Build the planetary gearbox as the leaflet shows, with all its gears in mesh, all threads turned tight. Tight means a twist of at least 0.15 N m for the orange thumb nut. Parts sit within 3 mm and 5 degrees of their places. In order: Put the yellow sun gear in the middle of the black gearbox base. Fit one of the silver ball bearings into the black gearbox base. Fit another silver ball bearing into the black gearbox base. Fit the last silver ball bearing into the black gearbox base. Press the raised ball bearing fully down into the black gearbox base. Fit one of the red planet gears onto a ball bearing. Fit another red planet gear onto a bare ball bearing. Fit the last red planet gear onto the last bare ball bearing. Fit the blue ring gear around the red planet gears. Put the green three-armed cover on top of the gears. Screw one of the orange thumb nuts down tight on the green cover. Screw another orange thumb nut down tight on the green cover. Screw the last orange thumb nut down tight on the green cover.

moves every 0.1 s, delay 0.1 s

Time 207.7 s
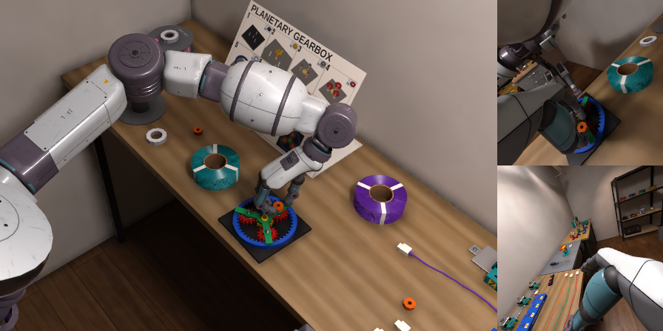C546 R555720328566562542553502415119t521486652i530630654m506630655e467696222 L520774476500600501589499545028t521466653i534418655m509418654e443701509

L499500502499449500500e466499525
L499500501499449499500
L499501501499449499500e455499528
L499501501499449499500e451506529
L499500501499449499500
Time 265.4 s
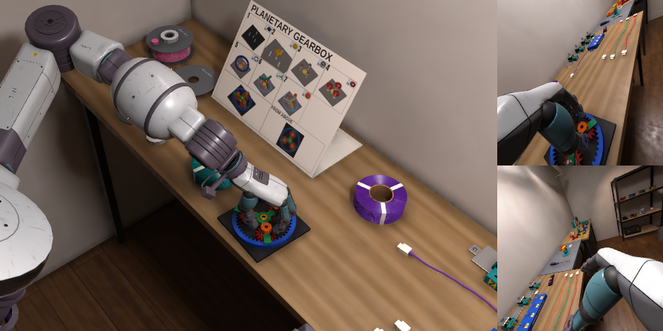C546 R555719328566562542553502415119t521486652i530630654m506630655e467696222 L512774461500600500400500500031t522468653i534417654m509416654e395699533

L501502499500452500500
L501500498501449500500e550488479
L501501498501446500500
L501501499502444501500e560488468
L500503499501443502500e558493466
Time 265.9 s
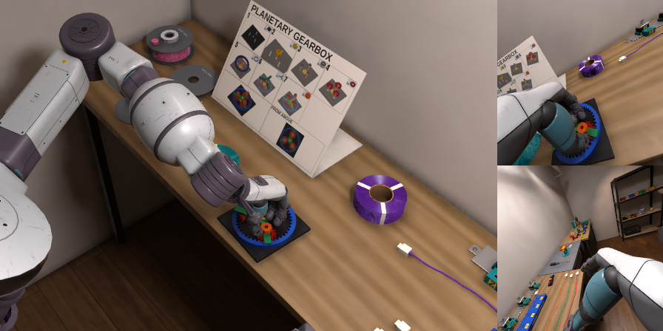C546 R555720328566562542552502415119t521486652i530630654m506630655e467695222 L512774460502600499438500422031t522468653i534417654m509416654e415699526

L501501498501444502500e553477459
L501501498501444502500e546467456
L501499499502443502500e539465456
L500500499501453502500e528472464
L500500499501475501500
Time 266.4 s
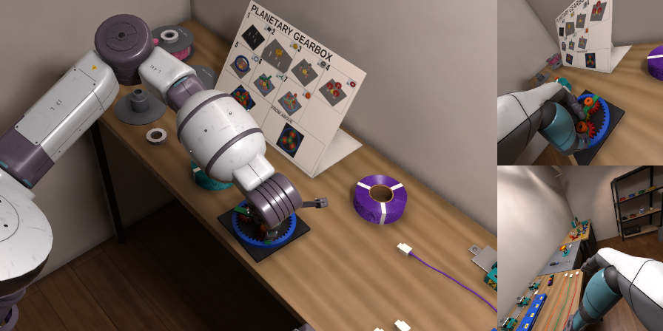C546 R555720328566562542552502415119t521486652i530630654m506630655e467695222 L512775460501600500533500406031t522468653i534417654m509416654e439688508

L500499500500492501500
hold
L500500500500500501500
L500501499t500498500i500502500m500503500
L499502499t500494500i500506500m500506500
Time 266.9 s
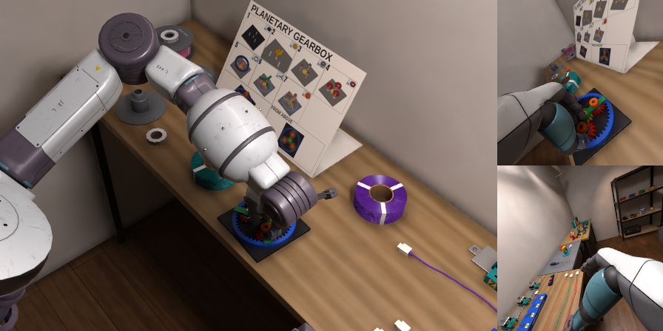C546 R555720328566562542553502415119t521486652i530630654m506630655e467696222 L512775460500600500545500411031t522468653i534417654m509416654e443685503

L498502500t500491500i500509500m500509500
L499502501t500490500i500504500m500505500
L500501500500501500500t500497500i500499500m500505500
L500501500500504500500i500502499m500501499
L499501500500513500500t501491497i499507498m500504498
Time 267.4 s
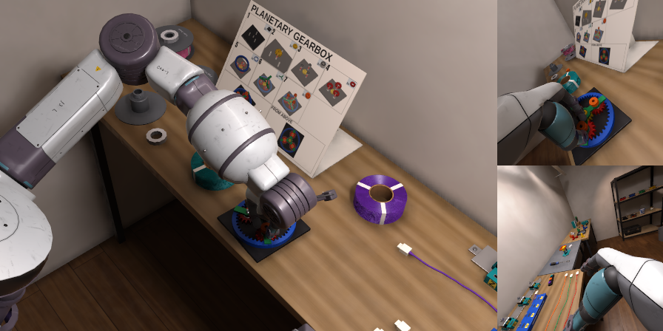C546 R555720328566562542553502415119t521486652i530630654m506630655e467696222 L512776460500600500544500410018t522461653i534421655m509424655e443685503

L499501501500527500500t501487496i499510498m500505497e487493508
L499501501500539500500i499508498
L499500501500547500500t501486496i498508498m499505498e471493520
L499501500500550500500t502484495i498509497m499506498e464507531
L499501501500551500500t502482494i498510497m499507497e458520538
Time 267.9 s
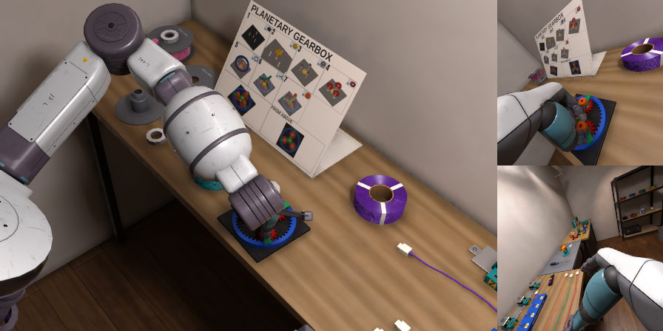C546 R555720328566562542553502415119t521486652i530630654m506630655e467696222 L512776460499600501485501401015t522460653i534424654m509426653e435682508

L499501501499551499500m500507497e452535543
L499501501499551499500
L499501502499546499500
L499502501500535499500
L500504501499527499500e471510514
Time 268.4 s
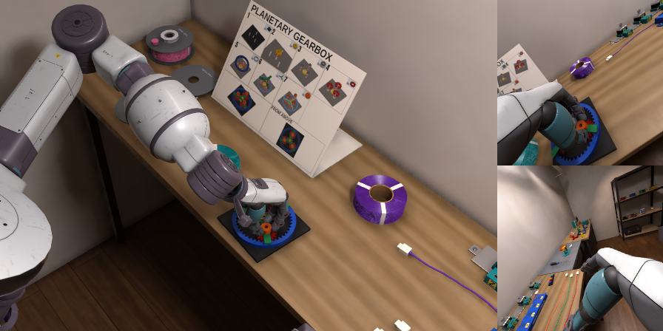C546 R555719328566562542553502415119t521486652i530630654m506630655e467696222 L511776460500600502415501447014t522459652i534423655m509426653e412694526

L500504501499524500500
L500504501499524500500
L500505500499524500500
L500504500499524500500e482507507
L501504500499523500500t499484494m500506498e484504506
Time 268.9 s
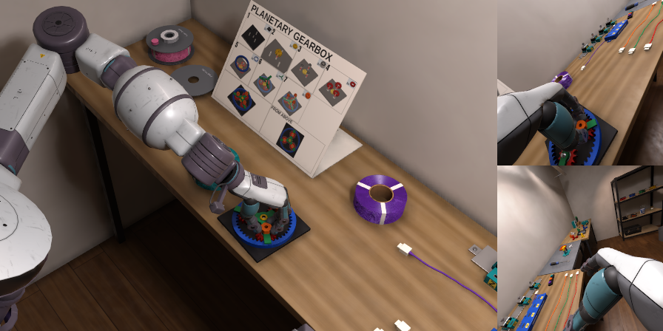C546 R555720328566562542553502415119t521486652i530630654m506630655e467696222 L511776461501600502401501487014t524459652i534423655m508427653e400699532

L501504500499523501500e489505504
L500504500499524501500e490506504
L500504499499525500500e492504503
L500504499499525500500t496483495i498512496m500503499
L500503498500520501500
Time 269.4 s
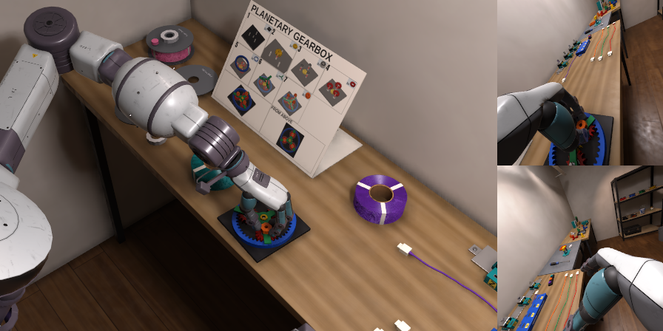C546 R555720328566562542553502415119t521486652i530630654m506630655e467696222 L512776461502600501404501528014t526460652i534422655m508428653e394700534

L500503498500511501500
Lt494483495
hold
hold
L500501499499501501500t496491497i499507498m500501500
L500499498t500499500i500501500m500501500
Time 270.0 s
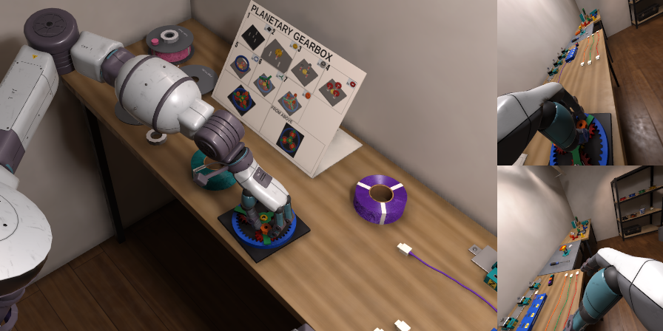C546 R555720328566562542553502415119t521486652i530630654m506630655e467696222 L512776461501600501409501541014t526460652i533422655m508429652e393701534

L500497498499499501500t500501500i500500499m500499500
L500496498499497501500i500499500
L500496499500497500500t499500500m500498500
L500497499500498500500t500500499i500499500
Lt500504500i500496500m500495500
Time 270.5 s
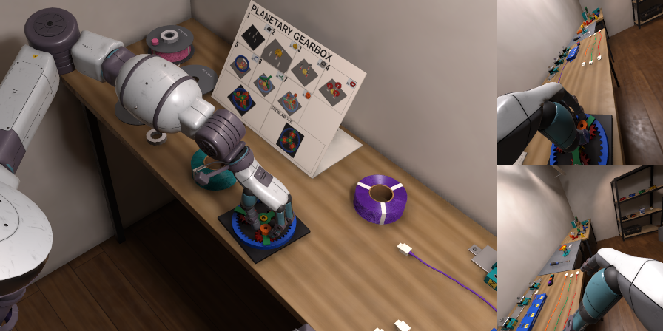C546 R555720328566562542553502415119t521486652i530630654m506630655e467696222 L512775460500600500407500538018t526462653i534420655m508427653e394701534

L500500500t498507500m501489501
Lt496506501m501487501
Lt496503500m501493501
hold
hold
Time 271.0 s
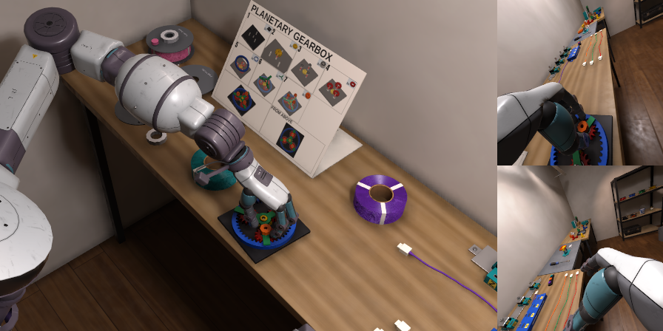C546 R555720328566562542553502415119t521486652i530630654m506630655e467696222 L512775460500600500407500537032t523468653i534416655m509415654e394701534

Lt499500500
L500500501
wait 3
L496492508500492500500t500504500i500496499m500496500
L491485518500484500500e481505505
L485484530500481499500i500496500
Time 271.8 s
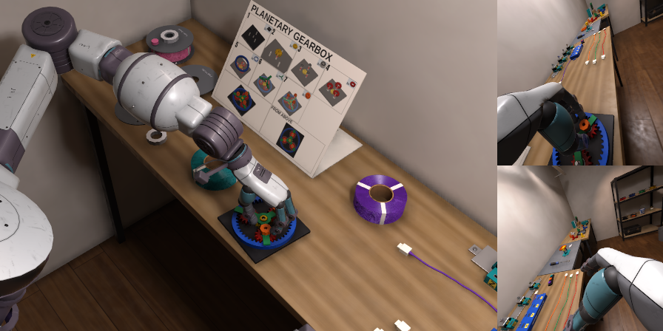C546 R555720328566562542553502415119t521486652i530630654m506630655e467696222 L511773463500600500405500530035t521470653i534415654m509414654e392700534

L480492540500481500500
L478496546500481500500
L477499548500481500500
L477500549501481500500e459520506
L477501549501481500500e463517503
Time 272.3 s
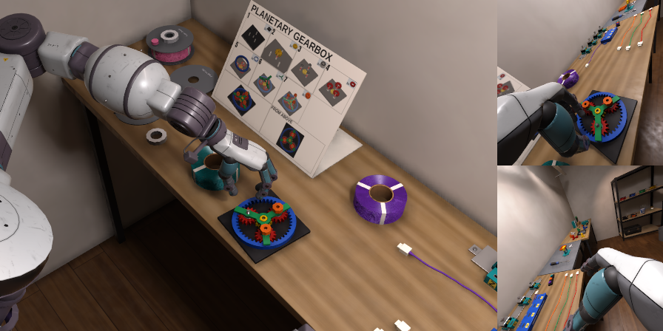C546 R555720328566562542553502415119t521486652i530630654m506630655e467696222 L500769484501600499400501496040t521472653i534412655m509411654e373707538

L477501550501481501500
L477500550501481501500
L477500549501481500500
L477501549500481500500
L477501549500481501500
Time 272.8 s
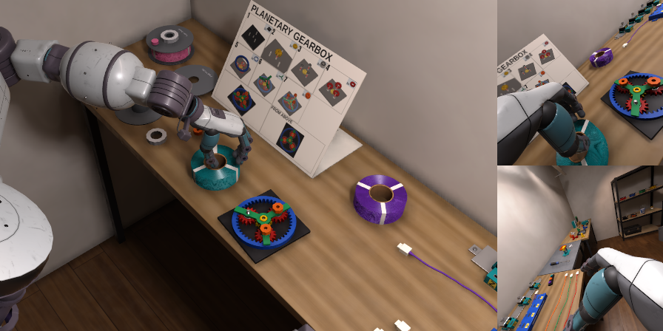C546 R555720328566562542553502415119t521486652i530630654m506630655e467696222 L488769510501600500407501462040t521472653i534412655m509411654e354715538

L477500549501481501500e475508497
L477500549501481501500e477506496
L477500549501481500500e480506496
L477502548501481500500e483508497
L479504545501481501500e487507498
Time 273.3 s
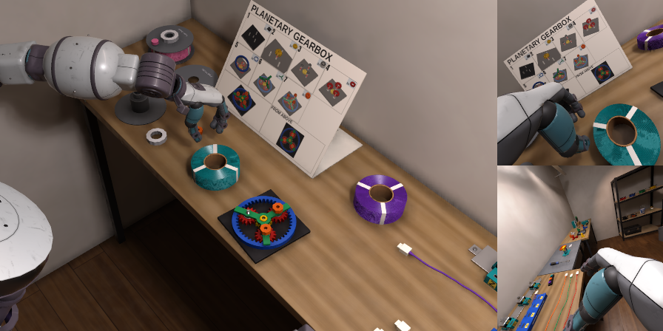C546 R555720328566562542553502415119t521486652i530630654m506630655e467696222 L475769535501600500426501433040t521472653i534412655m509411654e340720536

L483510537501481501500e494505500
L488515527501482501500e499503500
L494517515501488501500
L499515505501494501500
L501509500
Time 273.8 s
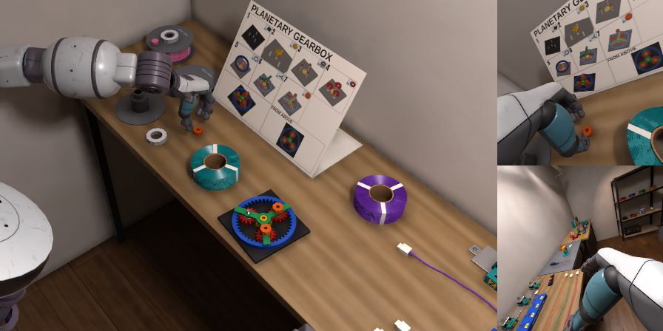C546 R555720328566562542553502415119t521486652i530630654m506630655e467696222 L468775550500600500447500415040t521472653i534412655m509411654e337723535

L500505499
hold
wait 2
L501500500
L502502501499500499500
L502504502
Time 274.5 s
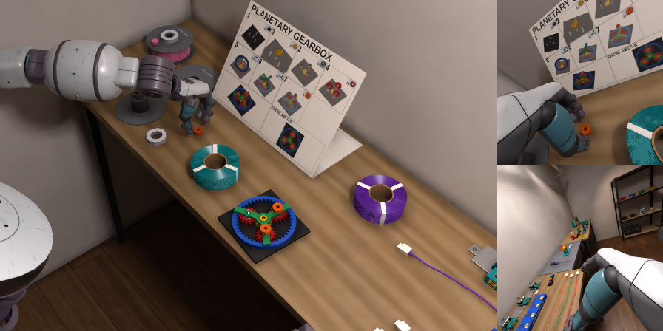C546 R555720328566562542553502415119t521486652i530630654m506630655e467696222 L468777550500600501448501415040t521472653i534412655m509411654e338723536

L500505502
L500505500
L500506500
L500506500
L500506500
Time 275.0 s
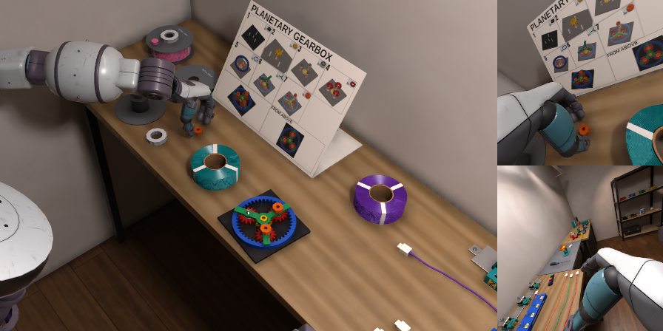C546 R555720328566562542553502415119t521486652i530630654m506630655e467696222 L468780550501600500448500415040t521472653i534412655m509411654e338723536

L500506500
L500506500
L500506500
L500505500
L500504500
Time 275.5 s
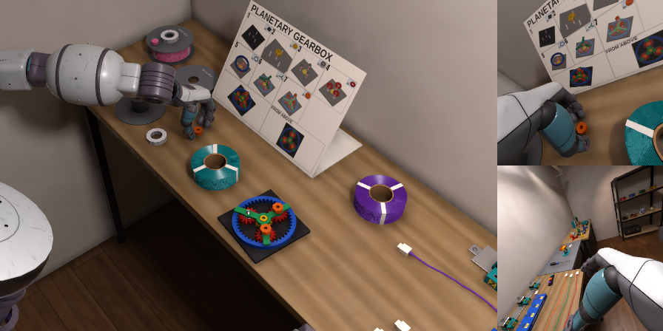C546 R555720328566562542553502415119t521486652i530630654m506630655e467696222 L468783551501600500448500415040t521472653i534412655m509411654e338724536

L500503500
L500503500
L500504500
L500500500
hold
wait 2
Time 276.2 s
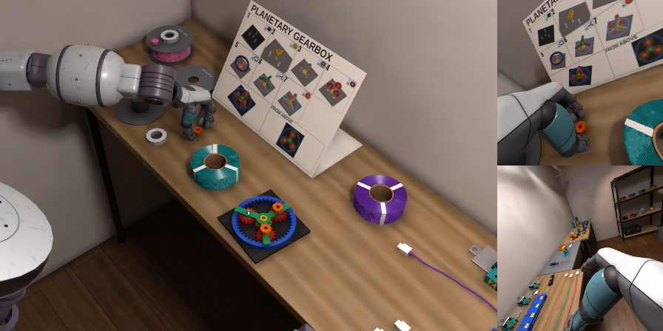C546 R555720328566562542553502415119t521486652i530630654m506630655e467696222 L468784550501600500448500415040t521472653i534412655m509411654e338724536

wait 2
Lt500497500i500504500m500503500
Lt500493500i500507500m500506500
Lt500490500i500510500m500509500
Lt500490500i500505500m500510500
Lt500497500i500506500m500504500
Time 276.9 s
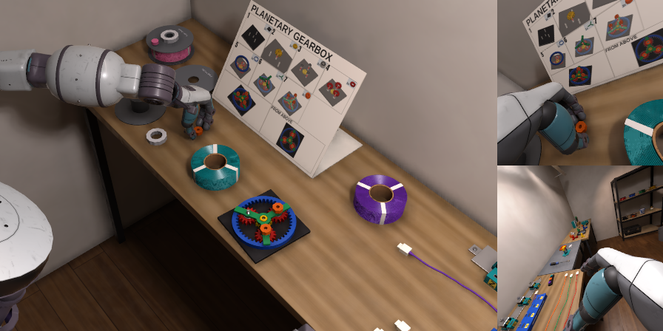C546 R555720328566562542553502415119t521486652i530630654m506630655e467696222 L468784550501600500448500415026t521465653i534420655m509418654e338724536

Lt500498500m500504500
Li500502500m500501500
Lt500495499i499503499m500503499
Lt501490497i499504498m500504498
Lt501490497i499505498
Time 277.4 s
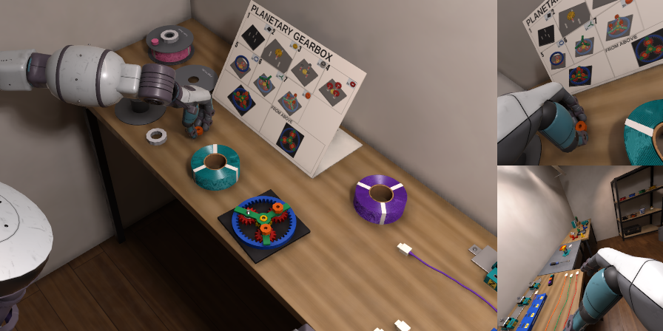C546 R555720328566562542553502415119t521486652i530630654m506630655e467696222 L468784550501600500448500415018t521462653i533423655m509424654e338724536

L500496500t501490498i499506499m500505499
L500487500i499506499
L502477497500498500500t500495499i500504499m500503499
L504470490500493500500
L509470479500489500500
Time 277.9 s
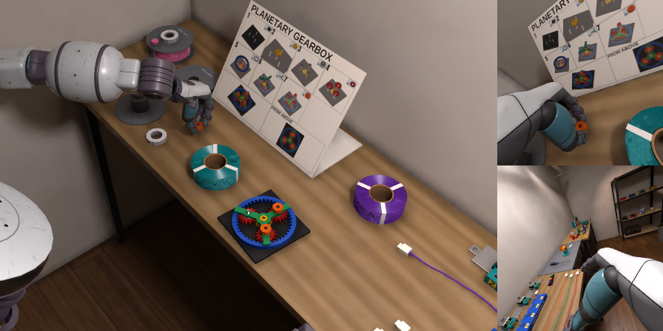C546 R555720328566562542553502415119t521486652i530630654m506630655e467696222 L469777550501600500450500413016t522461653i534423655m509425654e338723536

L515477467500487501500t500493498
L519485458500487501500t501492498i499504499e543481505
L520492454500487501500t501491498m500504499e547479504
L520496453500487501500t501490498i499505499e551480502
L520499453500487501500t501490497i499506498m500505498e554482500
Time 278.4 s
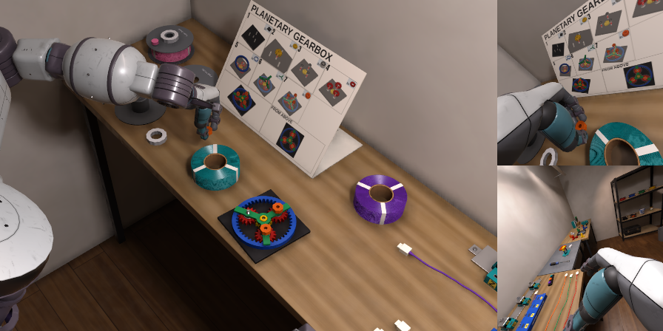C546 R555720328566562542552502415119t521486652i530630654m506630655e467696222 L477768531501600500471500404016t522460653i534423654m509424654e354716538

L521501453500487500500e554484498
L521500454500487500500e556485495
L520500454500487501500e558486492
L520500453500488501500e558486489
L520501453500488501500e559485485
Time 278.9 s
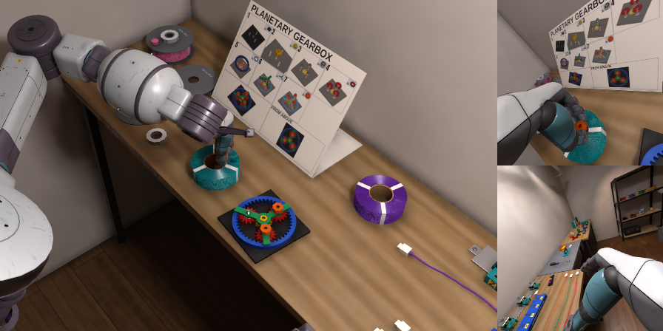C546 R555720328566562542552502415119t521486652i530630654m506630655e467695222 L488768507502600501494501400016t522460653i534424654m509425654e382708537

L521500453499487501500e558477480
L521500454499487500500e555468475
L520500455500487500500e553470472
L518502458500488500500e549476471
L515508464499488501500e543478471
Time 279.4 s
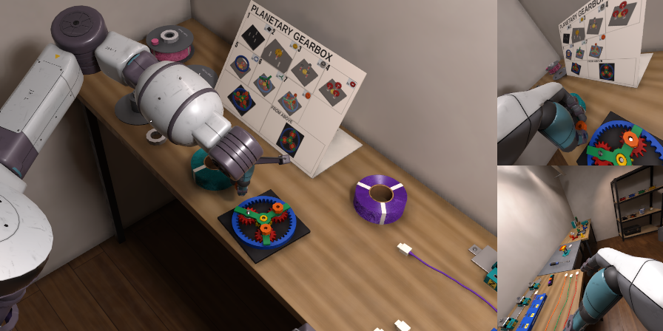C546 R555720328566562542552502415119t521486652i530630654m506630655e467695222 L498768483502600501518501402016t522460653i534424654m509425654e412695526

L511511475499488500500e532487478
L506512488500489500500
L501511496500493500500
L500506500499497500500t500491498i499504499m499504499
Lt500493498m499503499
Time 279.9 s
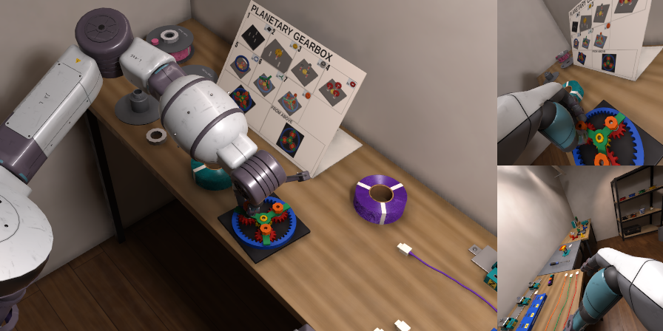C546 R555720328566562542553502415119t521486652i530630654m506630655e467696222 L502774474501600501534500406016t522460653i534424654m509425654e427691517

hold
Lm500503499
hold
hold
L500500499
L499500497501500501500e504494495
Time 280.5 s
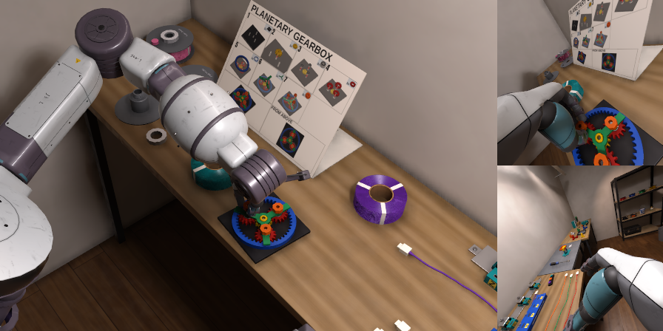C546 R555720328566562542553502415119t521486652i530630654m506630655e467696222 L502774474501600500535500406016t522461653i534424654m509425654e427691518

L499501496e504488493
L500501498e503488493
L500502500e501492496
L500502501e501498498
L500502500e501500499
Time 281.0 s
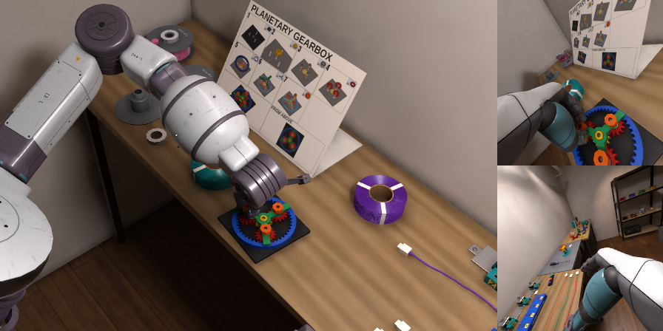C546 R555720328566562542553502415119t521486652i530630654m506630655e467696222 L502774473500600501535501406016t522461653i534424654m509425654e428687515

L500503500e501502500
Le500500500
hold
hold
hold
L500501500499522501500t500489497i499507498m500506497
